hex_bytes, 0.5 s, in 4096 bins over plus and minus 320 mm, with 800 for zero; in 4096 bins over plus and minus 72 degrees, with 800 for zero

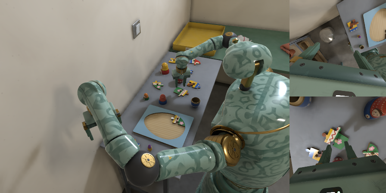R 172 872 1024, -1 100 1, -99 -1 -11, 42. L -206 629 484, 0 100 1, 90 -1 43, 110. Base. Camera 939, -5 68 73, 100 8 0

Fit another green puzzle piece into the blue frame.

80E7E48E08008008009F0800800800800800800000800800800
